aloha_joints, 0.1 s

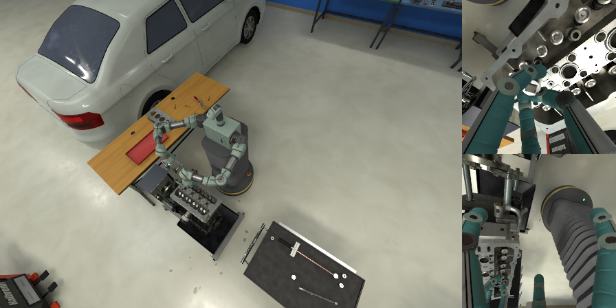R joints 97 46 -85 102 146 -121 -66, 465 -229 1024, -12 8 -99, -96 25 14, 142, tips 0 -82 146, 71 41 147, -71 41 147. L joints 85 12 -79 85 117 -115 8, 546 -5 962, 11 -6 -99, 21 98 -3, 24, tips 0 -11 138, 22 15 146, 14 -17 141. Torso joints 361. Base. Camera 748 730 2515, -36 -34 -87, -57 82 -9
[1.482, 0.207, -1.382, 1.486, 2.050, -2.015, 0.141, 0.17, 0.000, -0.011, 0.138, 0.022, 0.015, 0.146, 0.014, -0.017, 0.141, 1.685, 0.810, -1.489, 1.788, 2.555, -2.113, -1.147, 1.00, 0.000, -0.082, 0.146, 0.071, 0.041, 0.147, -0.071, 0.041, 0.147, 0.361, 0.000, 0.000, 0.000]

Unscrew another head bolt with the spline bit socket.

[1.480, 0.206, -1.384, 1.482, 2.048, -2.011, 0.152, 0.06, 0.000, -0.006, 0.142, -0.010, 0.006, 0.138, 0.009, 0.005, 0.139, 1.685, 0.810, -1.489, 1.788, 2.555, -2.113, -1.147, 1.00, 0.000, -0.082, 0.147, 0.070, 0.040, 0.147, -0.071, 0.041, 0.147, 0.361, 0.000, 0.000, 0.000]
